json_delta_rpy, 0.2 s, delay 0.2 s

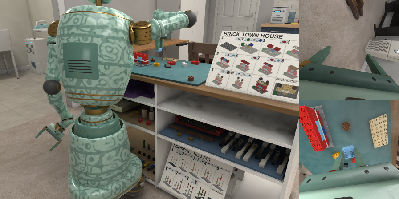R 542 -251 900, 0 -1 -100, 84 -54 0, 30. L 18 392 362, -43 63 -64, -4 70 72, 110. Base. Camera -1089 -561 1148, 91 21 -36, 22 -97 -1

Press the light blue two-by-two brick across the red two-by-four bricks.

{"right": {"position": {"x": -14.2, "y": 39.9, "z": 0.8}, "rotation": {"roll": -0.1, "pitch": -0.1, "yaw": -1.3}, "grip": 0.01}}
